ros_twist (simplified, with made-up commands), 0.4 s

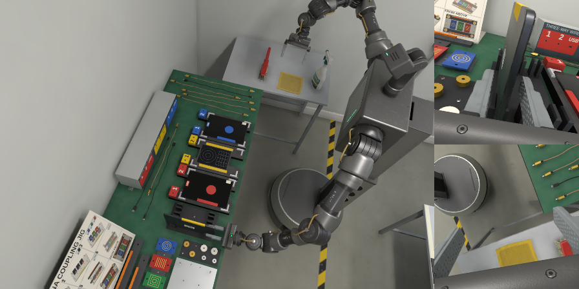R 481 -293 363, 0 34 -94, 100 0 0, 110. L 516 695 91, 98 16 -9, 16 -99 0, 32. Base. Camera 402 1024 1475, 17 -48 -86, -91 -41 5

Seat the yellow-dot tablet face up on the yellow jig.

right_twist: {linear: {x: 0.000, y: 0.000, z: 0.000}, angular: {x: 0.00, y: 0.00, z: 0.00}}
right_gripper: {position: 0.110}
left_twist: {linear: {x: 0.003, y: 0.001, z: 0.001}, angular: {x: 0.00, y: 0.00, z: 0.00}}
left_gripper: {position: 0.000}
cmd_vel: {linear: {x: 0.000, y: 0.000}, angular: {z: 0.000}}
